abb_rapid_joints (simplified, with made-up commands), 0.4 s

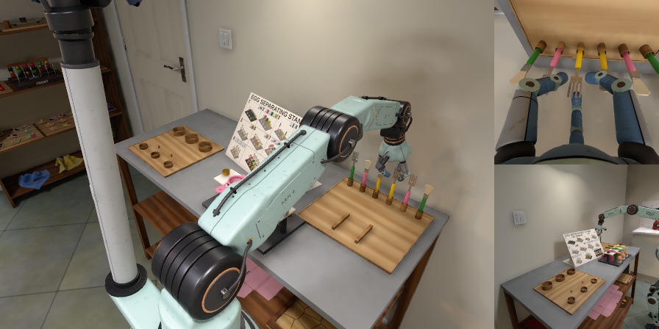R joints -1 62 40 -8 55 -56, 766 -20 964, 31 -11 -94, 49 87 6, 32, tips 0 -24 147, 21 12 147, -21 12 147. Torso joints 309. Base. Camera -191 -312 1596, 57 61 -55, 72 -70 -2
MoveAbsJ [-0.6,61.8,40.4,-8.0,54.6,-55.6], v10, fine, tool0;
g_MoveTo 32.0;
Set_thumb [0.0,-24.0,146.7];
Set_index [20.7,11.9,146.6];
Set_middle [-20.9,12.2,146.9];
Set_torso [308.9];
Set_base [0.0,0.0,0.0];

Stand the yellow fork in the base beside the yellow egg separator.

MoveAbsJ [-0.6,65.2,41.6,-8.5,49.9,-54.8], v150, fine, tool0;
g_MoveTo 18.2;
Set_thumb [0.0,-15.5,144.8];
Set_index [12.4,6.7,143.7];
Set_middle [-12.0,6.5,144.1];
Set_base [0.0,0.1,0.0];
